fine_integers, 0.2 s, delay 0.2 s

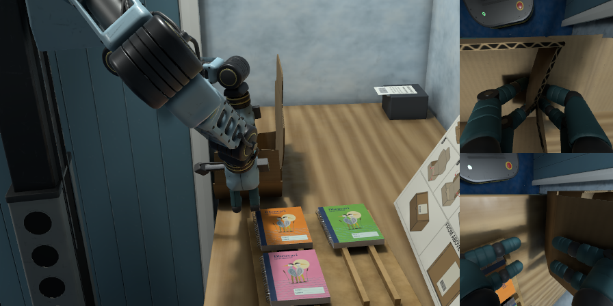R 337 -138 58, 18 58 -80, 12 79 60, 37, tips 19 -26 111, 19 27 111, -19 26 110, -19 -26 111. L 383 148 21, 13 4 -99, 19 98 6, 0, tips 18 -3 123, 19 -17 130, -19 -5 131, -19 9 132. Base. Camera 189 -1175 610, 10 91 -40, 99 -13 -5
33662,-13798,5847,2568,28467,9399,3682,1861,-2621,11051,1857,2681,11111,-1857,2608,11049,-1857,-2624,11070,38288,14794,2091,2920,29977,745,0,1829,-256,12320,1857,-1698,13049,-1857,-503,13063,-1857,916,13184,0,0,0

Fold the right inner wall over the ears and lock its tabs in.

34604,-8278,7290,2624,27750,11197,3664,1861,-2597,11125,1857,2694,11121,-1857,2633,11059,-1857,-2628,11155,38347,14742,1253,2820,29829,913,0,1861,-1592,11309,1857,-1174,13126,-1857,843,12377,-1857,-855,12352,-3,-9,-5
